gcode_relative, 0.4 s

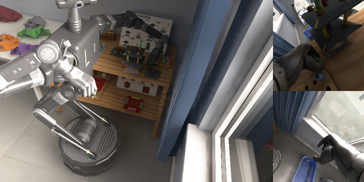R 207 -335 1161, 1 0 -100, 100 8 1, 23, tips 15 20 125, 15 73 125, 7 44 74, -10 40 66, -22 39 59. L 349 458 795, -26 4 -96, 18 98 0, 10, tips 15 -30 125, 15 -65 126, 6 -44 75, -10 -40 66, -21 -39 60. Base. Camera 500 -852 1757, -12 70 -70, 97 24 8

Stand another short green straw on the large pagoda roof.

T2 G91 G1 X0.6 Y0.4 Z-15.9 A0.0 B0.0 C0.0 S9.9
